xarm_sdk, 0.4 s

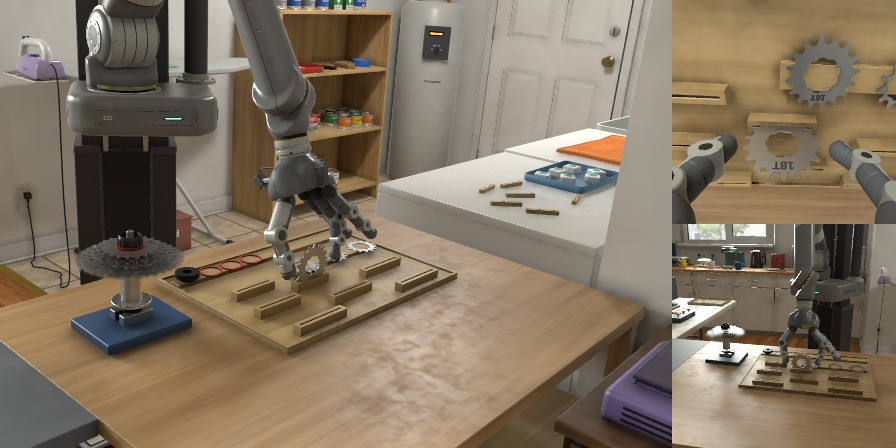R 515 301 63, 23 18 -96, -54 84 3, 90, tips 0 -58 177, 30 125 157, 0 55 178, -30 125 157. Base. Camera 1655 -3 529, -91 27 -32, 26 96 7
arm.set_servo_cartesian([515.0, 301.4, 62.8, 178.5, 16.6, -147.7])
arm.set_gripper_position(504)
arm.move_thumb(0.0, -58.4, 176.7)
arm.move_index(30.3, 124.6, 156.9)
arm.move_middle(0.0, 55.3, 177.7)
arm.move_ring(-30.3, 124.7, 157.0)
base.move(0.0, 0.0, 0.0)

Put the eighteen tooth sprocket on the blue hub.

arm.set_servo_cartesian([514.2, 300.9, 53.4, 178.6, 16.8, -147.7])
arm.set_gripper_position(510)
arm.move_thumb(0.0, -58.4, 175.7)
arm.move_index(30.3, 125.3, 157.2)
arm.move_middle(0.0, 56.8, 177.9)
base.move(-0.1, 0.0, 0.0)
